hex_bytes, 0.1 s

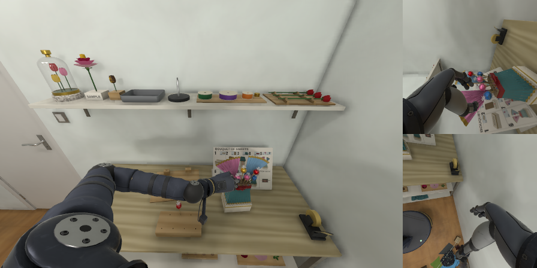R 472 402 -71, -32 91 -28, 69 42 59, 96, tips 15 -12 123, 21 106 124, 4 106 125, -13 107 122, -28 104 102. L 119 518 417, 22 61 76, -97 22 11, 38, tips 15 -20 124, 24 -74 125, 6 -73 125, -10 -41 65, -22 -39 59. Base. Head 34 32. Camera 845, 0 52 85, 100 0 0

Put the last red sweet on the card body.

80080080080080080000080080080080080080080080080080080080080080080087A9227EA7D482C82599A800800800800800800800800800800800800800800800800800800800800
